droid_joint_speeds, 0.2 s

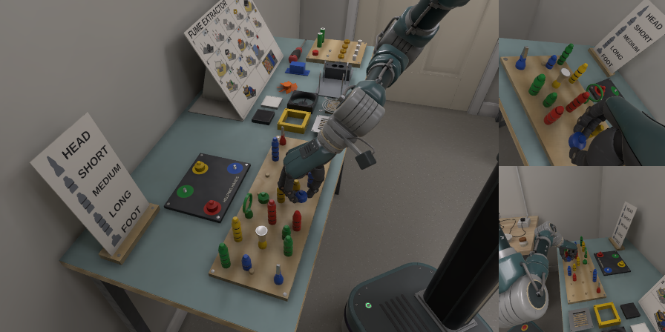R joints -12 36 -27 126 -6 -74 57, 375 -173 881, 0 -1 -100, 97 -24 0, 18, tips 15 30 124, 23 63 125, 6 62 125, -10 43 56, -22 42 51. Torso joints 840. Base. Camera 639 293 1487, -22 -69 -69, -93 36 -7

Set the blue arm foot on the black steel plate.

[0.09, 0.34, 0.32, 0.34, 0.59, -0.16, -0.25, 0.97, 0.000, 0.005, 0.000, 0.000, 0.000, 0.000, 0.000, 0.000, 0.000, 0.000, 0.000, 0.000, 0.000, 0.000, 0.000, 0.000, 0.000, 0.000, 0.00]
